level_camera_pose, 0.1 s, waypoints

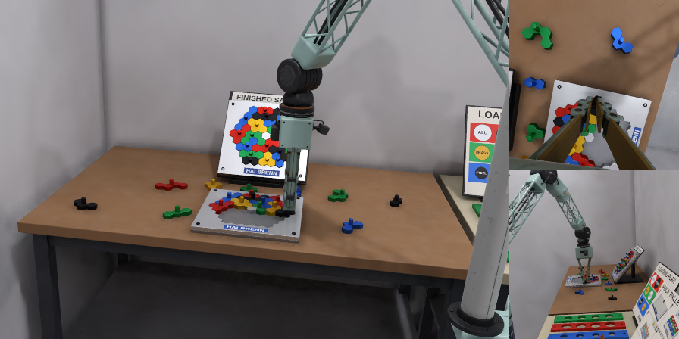R 123 561 1333, 0 100 0, -5 0 -100, 11. Base. Camera 609, 2 34 94, 100 -5 0
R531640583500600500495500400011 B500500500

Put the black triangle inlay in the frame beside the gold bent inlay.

R531640583500600500495500400021
